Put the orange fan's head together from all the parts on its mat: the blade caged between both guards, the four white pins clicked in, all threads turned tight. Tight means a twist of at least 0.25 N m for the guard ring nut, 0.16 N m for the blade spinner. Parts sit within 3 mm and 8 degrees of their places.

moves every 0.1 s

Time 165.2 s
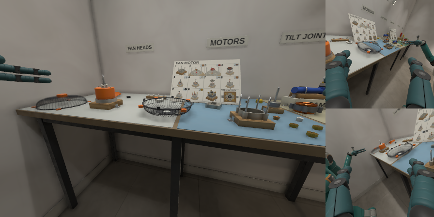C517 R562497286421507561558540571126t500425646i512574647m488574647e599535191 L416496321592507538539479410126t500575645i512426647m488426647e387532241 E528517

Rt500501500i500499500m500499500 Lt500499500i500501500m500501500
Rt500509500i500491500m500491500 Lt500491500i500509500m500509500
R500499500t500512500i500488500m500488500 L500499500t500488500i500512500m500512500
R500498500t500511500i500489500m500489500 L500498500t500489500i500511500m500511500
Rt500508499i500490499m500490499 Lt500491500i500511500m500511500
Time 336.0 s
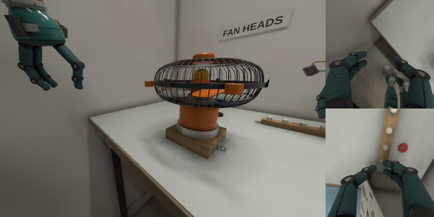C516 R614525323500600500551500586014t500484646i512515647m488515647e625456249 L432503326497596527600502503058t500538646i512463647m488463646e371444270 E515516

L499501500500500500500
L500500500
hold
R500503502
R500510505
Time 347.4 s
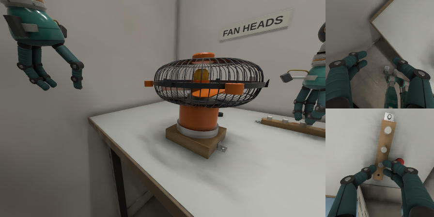C516 R607530330500600500551500586014t500484645i512515647m488514646e620458258 L432502326497596527600502503058t500538646i512463647m488463646e371444270 E515516

R499512500
R500507500
hold
R500501500
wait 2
Rm500501500
Ri500501500
hold
Rm500501501
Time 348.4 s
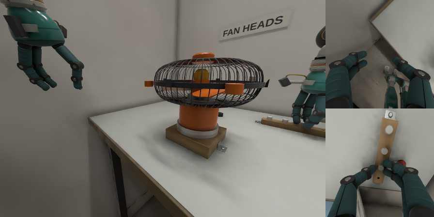C516 R607533330500600500551500586014t500484645i512515646m488514646e620460258 L432503326497596527600502503058t500538646i512463647m488463646e371444270 E515516

hold
Rt500504500i500497501m500497501
Ri500496500m500496500
R500500500t500504500i500495500m500495500
Rt500504500i500494500m500494500
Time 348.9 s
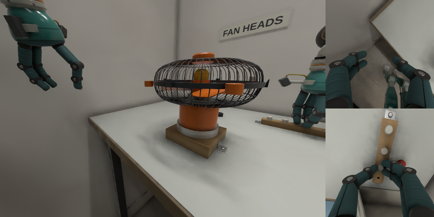C516 R607533330500600500551500586007t500488645i512512647m488511647e620460258 L432503326497596527600502503058t500538646i512463647m488463646e371444270 E515516

Rt500505500m500495500
Rt500499500i500500499m500495500
Rt500502499i500498499m500499499
Rt500505498i500495498m500497499
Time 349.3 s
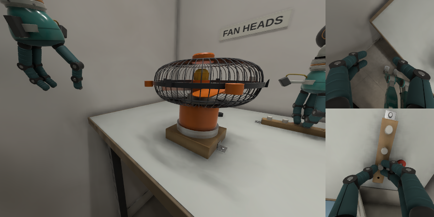C516 R607533330500600500551500586005t500488646i512511647m488508647e620460258 L432503326497596527600502503058t500538646i512463647m488463646e371444270 E515516

Rt500508497i500493498m500496498
Rt500506498i500495499m500498499
hold
Rm500498499
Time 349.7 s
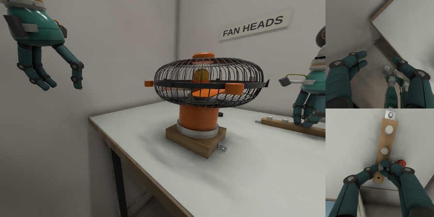C516 R607533330500600500551500586003t500488646i512510647m488508646e620460258 L432503326497596527600502503058t500538646i512463647m488463646e371444270 E515516

Ri500496498
R500499500m500497499
R500489500t500506497i500495498
R499476500
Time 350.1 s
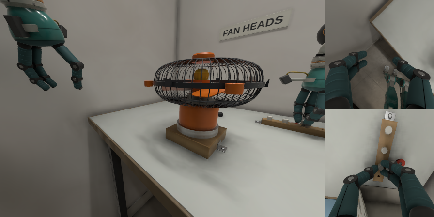C516 R607529330500600500551500586003t500489645i512510647m488508646e620459258 L432503326497596527600502503058t500538646i512463647m488463646e370444270 E515516

R496460500501499500500
R490450498502497499500i500494498e500477494
R476449497506494498500t500506498m500496499e501474491
R460455495509490497500e502477489
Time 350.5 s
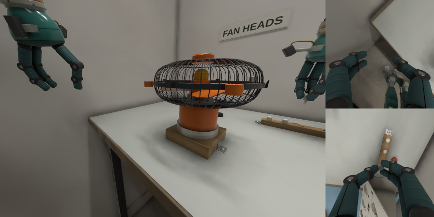C516 R600510330501600507545493589002t500489645i512510647m488508647e621450255 L432503326497596527600502503058t500538646i512463647m488463646e371444270 E515516

R452462494510487497500m500496498e500481491
R448464494511486496500
R448466494510486497500
R447466495509486498500
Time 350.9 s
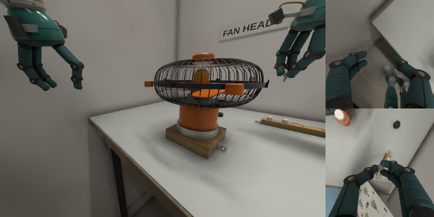C516 R578494327503597523525477594002t500489645i512510647m488507646e620443253 L432503326497596527600502503058t500538646i512463647m488463646e371444270 E515516

R447466495507487498500
R448466494506486498500e484481511
R446468495505486499500
R445472495503485500500
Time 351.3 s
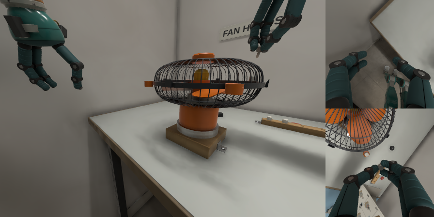C516 R555480325500595532505468595002t500489645i512510647m488507646e613436258 L432503326497596527600502503058t500538646i512463647m488463646e371444270 E515516

R442479495501484500500
R441485495498484499500
R439492495495484498500e461490528
R438496495493484498500e456490527
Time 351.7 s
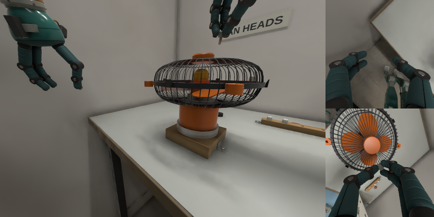C516 R529474322495596527481473594002t500489645i512510647m488507646e599431268 L432503326497596527600502503058t500538646i512463647m488463646e371444270 E515516

R437499496491484497500e447493529
R437501496489483496500e441499529
R437505496487483495500e434502526
R440512497486485494500e430505521
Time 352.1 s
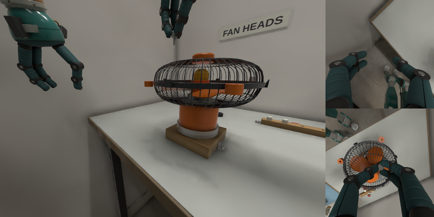C516 R502475320497600508457491590002t500489645i512510647m488507646e574430280 L432503326497596527600502503058t500538646i512463647m488463646e371444270 E515516

R453525498488488494500
R469539498492491496500
R485538499496496499500
R495526500499499500500
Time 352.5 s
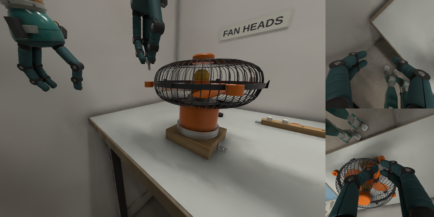C516 R491489319502600497448503585002t500489645i512510647m488507646e556437285 L432503326497596527600502503058t500538646i512463647m488463646e371444270 E515516

R500513500
R500505500
L500500500
hold
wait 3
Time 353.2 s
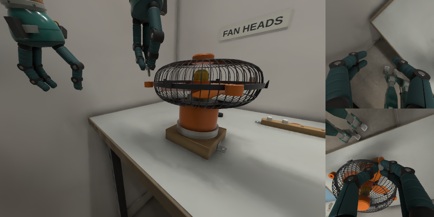C516 R491492319502600498448503585002t500489645i512510647m488507646e556439286 L432503326497596527600502503058t500538646i512463647m488463646e371444270 E515516

R500504500502500502500t500509496i500491496m500495498
R500509501503500504500
R500511501503500503500
R500510500501500502500
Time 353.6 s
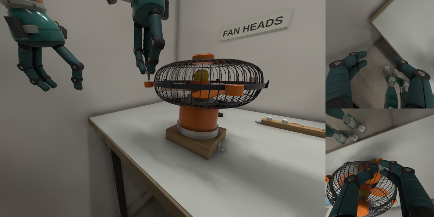C516 R491495319498600501448498585002t500490645i512510647m488507646e559441287 L432503326497596527600502503058t500538646i512463647m488463646e371444270 E515516

R500510500
R500510500
hold
R500505500
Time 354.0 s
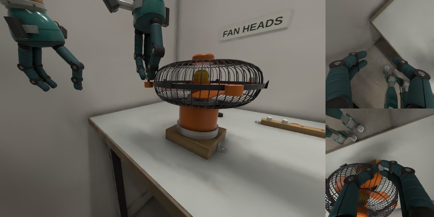C516 R491497319497600501448497585001t500490645i512510646m488507646e560442287 L432503326497596527600502503058t500538646i512463647m488463646e371444270 E515516

hold
hold
hold
R500503501t500504498i500495498m500498499
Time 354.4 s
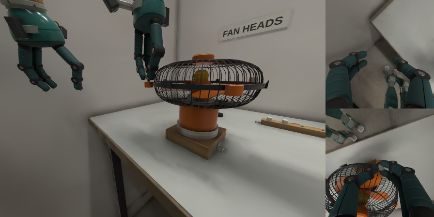C516 R491497319497600501448497585001t500490645i512510646m488507646e560442287 L432503326497596527600502503058t500538646i512463647m488463646e371444270 E515516

R500502501t500499500i500499500m500499500
R499501502t500499500i500501500m500502500
R499499502499500499500t500498500i500503500m500503500
R498493503497500497500t500497500i500505500m500505500
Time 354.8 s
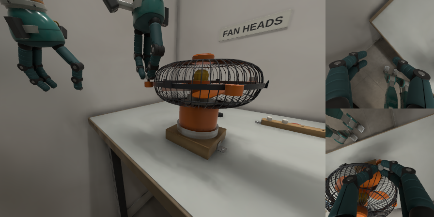C516 R490497319498600500448499585006t500487645i512511646m488509646e559442287 L432503326497596527600502503058t500538646i512463647m488463646e371444270 E515516

R497487505494500495500t500493500i500508500m500510500
R494487509493500494500t500493500
R493493511493500495500t500495500i500504500m500506501
R494498511495500496500t500498500m500503501
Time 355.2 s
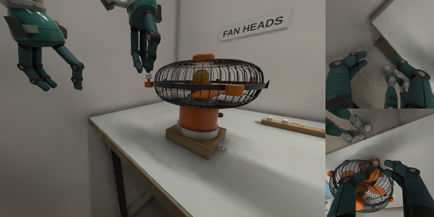C516 R488493323506599490448512585020t500481645i512518646m488517646e548442287 L432503326497596527600502503058t500538646i512463647m488463646e371444270 E515516

R495499509497500498500
hold
hold
R500500500500500499500
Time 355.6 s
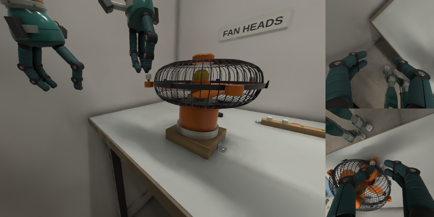C516 R487493325507599488448514585020t500481645i512518646m488518647e542443286 L432503326497596527600502503058t500538646i512463647m488463646e371444270 E515516

hold
hold
hold
hold
R500503500
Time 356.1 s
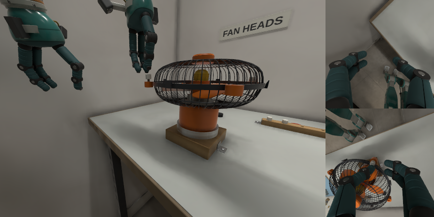C516 R487493325508599488448514585020t500481645i512518646m488518647e541443286 L432503326497596527600502503058t500538646i512463647m488463646e371444270 E515516

R499506500
R499508500
R499508500
R500508500e501502501
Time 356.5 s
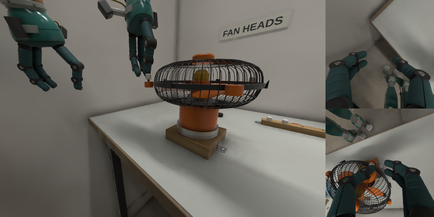C516 R487495325508599488449514585020t500481645i512518646m488518647e542444287 L432503326497596527600502503058t500538646i512463647m488463646e371444270 E515516

R500510500t500500501e503501500
R501513500
R500514501
R500515501t500496503
